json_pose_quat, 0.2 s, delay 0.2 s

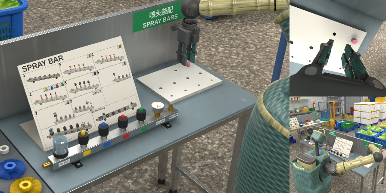R 763 -394 81, 0 0 -100, -13 -99 0, 36. Base. Camera -344 1092 1050, 56 -63 -54, -72 -69 4
{"arm": {"position": [0.763, -0.394, 0.081], "rotation": [0.002, -0.998, 0.067, -0.002], "gripper": 0.036}, "base": [0.000, 0.000, 0.000]}

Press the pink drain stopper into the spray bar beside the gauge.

{"arm": {"position": [0.788, -0.446, 0.071], "rotation": [-0.001, -0.998, 0.067, -0.004]}}
